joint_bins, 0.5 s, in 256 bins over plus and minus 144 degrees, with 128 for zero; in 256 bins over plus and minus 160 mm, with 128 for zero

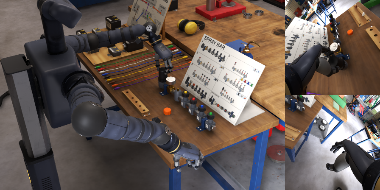R joints 35 120 -69 132 47 -25 63, 338 -467 982, 1 1 -100, 98 -18 0, 48, tips 15 15 125, 24 78 125, 6 78 126, -10 40 66, -21 39 59. L joints 62 39 -53 72 91 -76 -51, 614 206 973, 0 0 -100, -28 96 0, 38, tips 21 -21 124, 24 -74 125, 5 -73 125, -10 -42 56, -22 -41 51. Torso joints 739. Base. Camera -232 -1348 1985, 35 76 -55, 89 -45 -5

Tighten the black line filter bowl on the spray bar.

128 128 128 128 128 128 128 126 128 128 128 128 128 128 128 128 128 128 128 128 128 128 128 127 129 128 131 126 131 134 60 126 128 127 128 128 128 128 128 128 128 127 127 128 128 128 128 128 128 128
